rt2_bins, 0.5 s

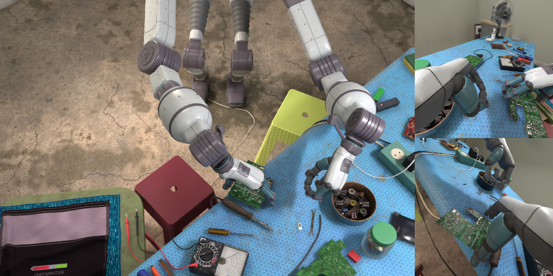R 1006 129 25, 1 5 -100, 29 96 5, 119, tips 21 -14 152, 30 130 154, 6 130 154. L 1014 300 88, 2 -60 -80, -100 -4 1, 0, tips 24 -47 133, 28 -66 135, 9 -54 85. Camera 1746 44 1397, -56 -3 -83, -6 100 0

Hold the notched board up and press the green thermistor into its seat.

0 128 128 121 128 128 128 0 128 128 128 128 128 128 128 128 128 128 128 128 128 128 128 255 128 128 128 128 128 128 128 128 128
